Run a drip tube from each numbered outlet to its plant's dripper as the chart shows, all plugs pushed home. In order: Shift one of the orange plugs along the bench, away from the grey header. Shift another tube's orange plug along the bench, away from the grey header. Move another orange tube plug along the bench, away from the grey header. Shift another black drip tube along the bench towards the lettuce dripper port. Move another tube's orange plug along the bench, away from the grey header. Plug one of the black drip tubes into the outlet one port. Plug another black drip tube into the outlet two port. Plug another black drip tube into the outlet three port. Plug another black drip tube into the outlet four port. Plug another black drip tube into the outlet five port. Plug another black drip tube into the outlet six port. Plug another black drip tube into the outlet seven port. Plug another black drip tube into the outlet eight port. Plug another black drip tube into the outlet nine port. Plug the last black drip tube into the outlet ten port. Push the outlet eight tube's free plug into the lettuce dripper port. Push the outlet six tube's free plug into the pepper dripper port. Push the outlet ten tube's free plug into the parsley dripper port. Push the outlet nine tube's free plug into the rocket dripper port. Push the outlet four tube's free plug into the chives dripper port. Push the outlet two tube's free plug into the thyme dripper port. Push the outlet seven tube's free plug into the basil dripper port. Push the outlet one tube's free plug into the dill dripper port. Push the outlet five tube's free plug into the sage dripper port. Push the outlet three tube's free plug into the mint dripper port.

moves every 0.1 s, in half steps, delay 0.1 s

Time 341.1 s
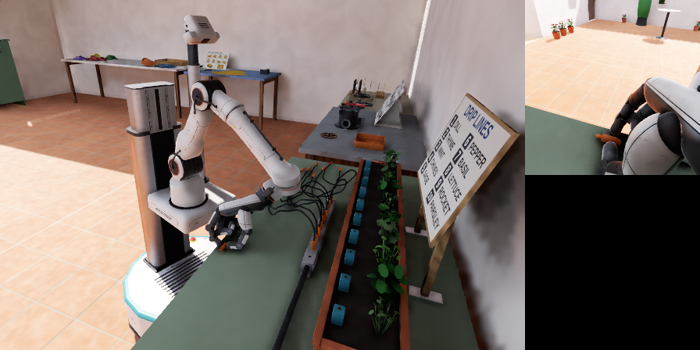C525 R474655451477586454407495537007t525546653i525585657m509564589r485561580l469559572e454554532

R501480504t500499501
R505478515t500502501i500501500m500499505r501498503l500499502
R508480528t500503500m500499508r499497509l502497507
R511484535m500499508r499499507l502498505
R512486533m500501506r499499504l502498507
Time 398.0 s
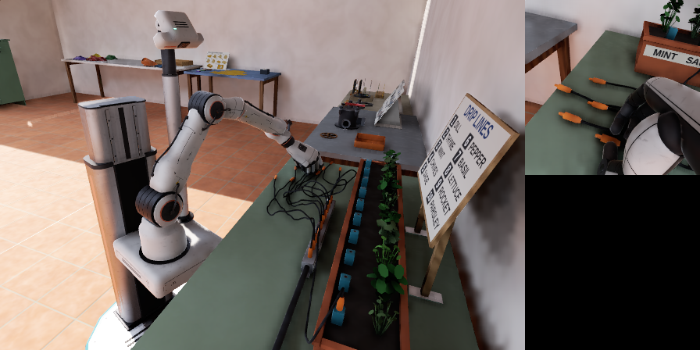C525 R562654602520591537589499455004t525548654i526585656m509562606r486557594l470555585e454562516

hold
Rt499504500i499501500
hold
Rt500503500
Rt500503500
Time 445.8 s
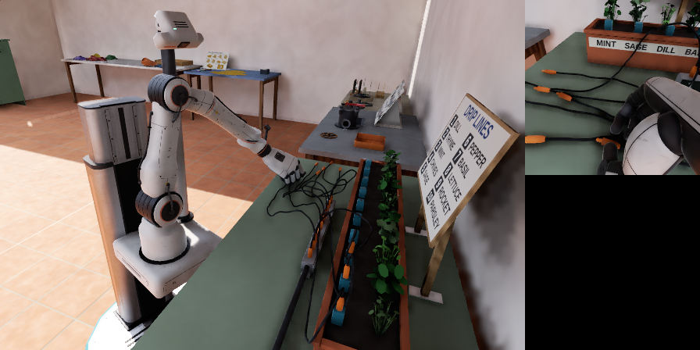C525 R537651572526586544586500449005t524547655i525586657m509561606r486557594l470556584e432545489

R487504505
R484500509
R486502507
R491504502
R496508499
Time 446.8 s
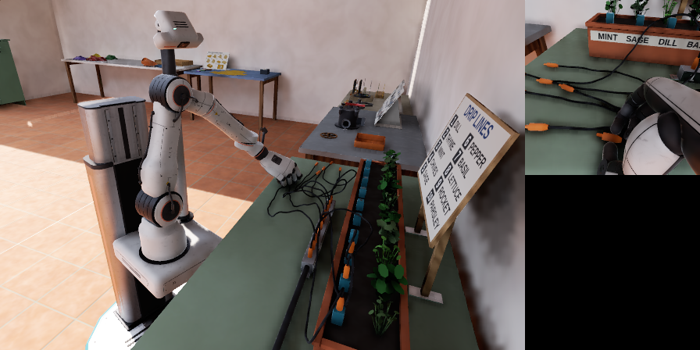C525 R534655574526586545586500450005t525547655i526585656m509561606r486557594l470556584e432546491

Ri499500501
hold
Rt500504500i500497501
Rt500505500i501495500
hold
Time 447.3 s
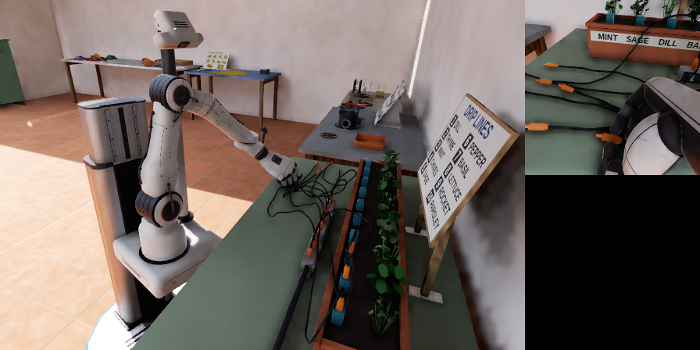C525 R534655574526586545586500449002t525550655i525584657m509561605r486557594l470556584e432546491

Rt500504500i501495500
Rt500499500i500499500
Rt500502498i500496498m500500499r500500499
Rt501507496i501492496m500500496r500500496l501501496
Rt501511494i502488494m500499495
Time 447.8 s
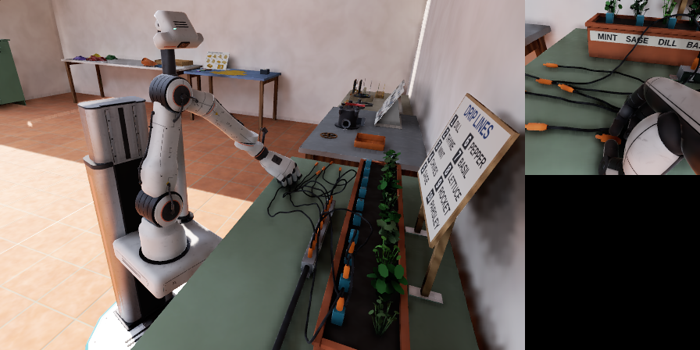C525 R534655573526586545586500449000t525552654i526581656m509561605r486557594l470556584e432546491

R498500500t501510496m500500495r500500496
R498492500m500500495r500500496l501501497
R498482500m500500495r500500496l501501497
R500472500t501509496i501492496m500500496r500500496l501501497
R500468498t500505498i500495498m500500496r499501496l500501497
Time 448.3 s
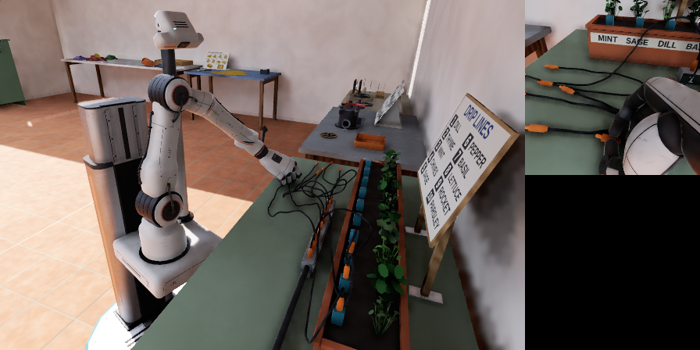C525 R534652574526586545586500449000t525553654i526579656m509561596r486557586l470557578e431545490

R500466498i500496498m500500496r499501496l500500497
R498466498m500500496r500501496l500501497
R498472498m500501497r500501496l500501497
R500480498m500502498
R500490500m500502498r499502498l500501498
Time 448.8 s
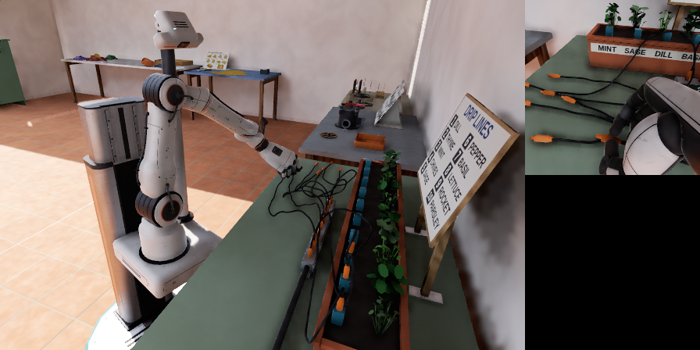C525 R534644573526586545586500449000t524553654i526579656m509562591r486559580l469559573e429545487

hold
hold
hold
hold
hold
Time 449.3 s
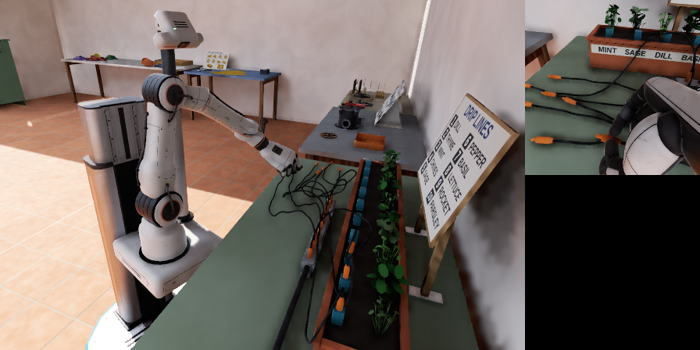C525 R534644574526586545586500449000t524553654i526579656m509564589r486560580l469560572e429545487

hold
hold
hold
hold
R500474498
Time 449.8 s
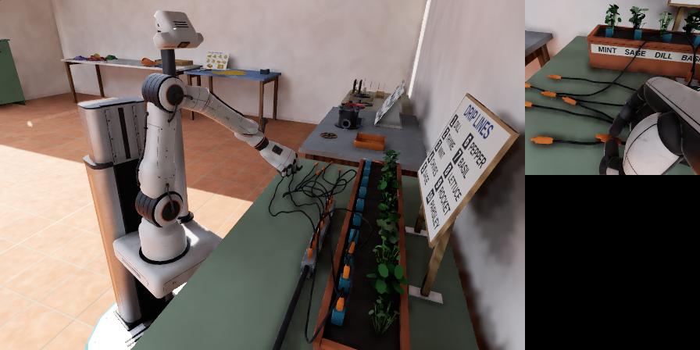C525 R534644574526586545586500450000t524553654i526579656m509564589r486560580l469560572e429545487

R501448494
R505428477493496503500i501495498r500501499
R509426455486492507500
R514434431480488510500t501506497i501494497
R518448414475486513500t501505498i501495498
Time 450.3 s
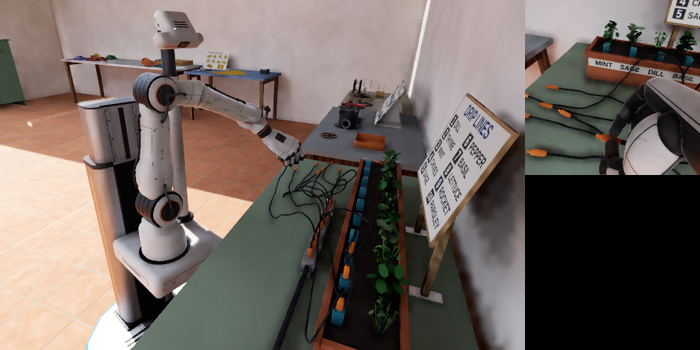C525 R536629567522589540588499453000t524553654i526579657m509564589r486561579l469560572e424544481

R521454406473484513500t501506497i501494497
R522454404471484512500t501507496i501493496
R520456406469486510500t501509496i502492496
R520456406469486510500t501510495i502491495
R520456404469484510500t501511495i502490495
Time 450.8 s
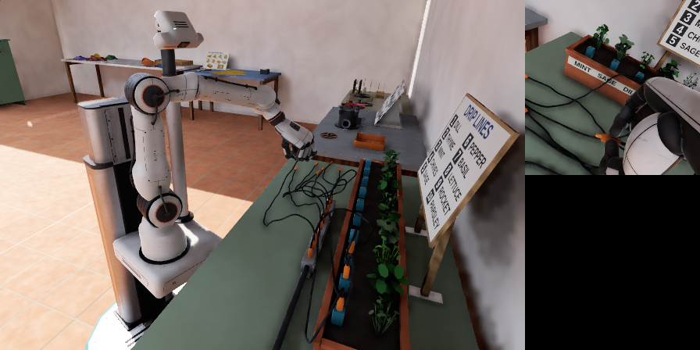C525 R540617540507598517594499467000t525553654i526579656m509564589r486561579l469560572e420543476

R522460404468484508500
R522462402466484505500i502489494
R520466404468486506500
R520468404468486506500
R520470404466484505500
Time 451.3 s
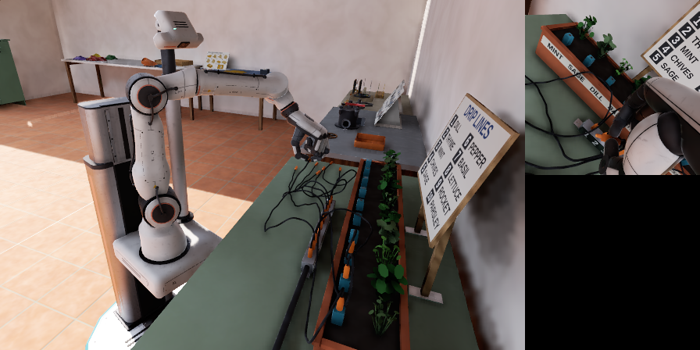C525 R546606510500599487599498483000t525553654i527579657m509564589r486561579l469560572e420543475

R521472400465484503500
R518478402465484501500
R518482402465484499500
R519484400464484499500
R521486400464484499500
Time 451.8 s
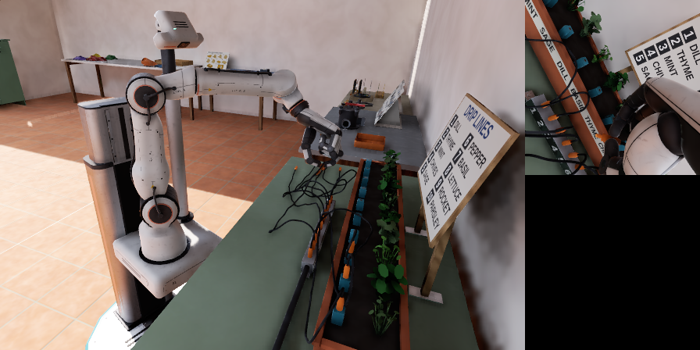C525 R552600485502592460600497498000t525553654i527579657m509564589r486561579l469560572e419543475

R521490400466484497500
R519494398466484495500
R517496397464484495500
R517498397465484493500
R520500396465482493500
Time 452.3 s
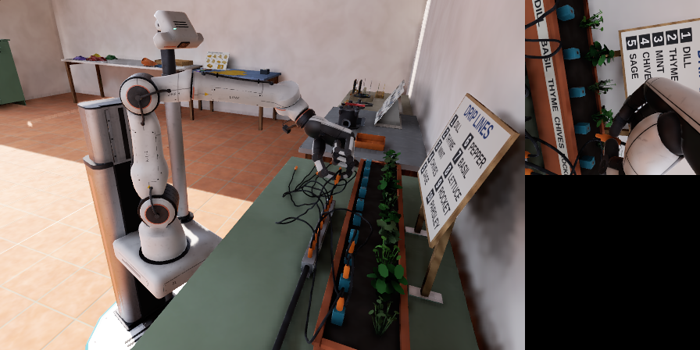C525 R559597453513573432599496515000t525553654i527579657m509564589r486561579l469560572e416543474

R520500396465482491500
R519502400466484489500
R514516413469486490500
R510534431475486491500
R505546464
